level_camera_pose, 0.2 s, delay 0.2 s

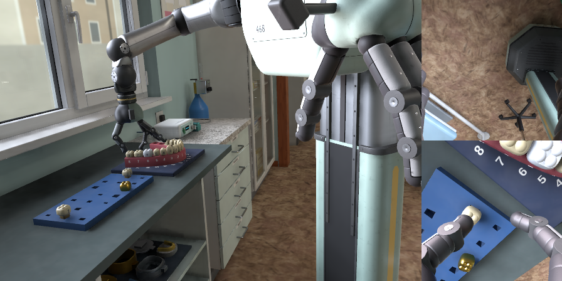R -280 294 1163, 0 100 2, 91 0 41, 37, tips 0 -28 145, 23 98 133, 0 27 147, -23 102 129. L 131 91 325, 0 100 0, -43 0 90, 126, tips 0 76 145, 23 -74 147, 0 -74 147, -23 -74 147. Base. Camera 403, -2 24 97, 100 7 0
R430573541500600502591500541037t500500500i500500500m500500500r500500500 L533523331500600500457500590126t500500500i500500500m500500500r500500500 B500500500

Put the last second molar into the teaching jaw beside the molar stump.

R420573514500600500599500512037i500507494
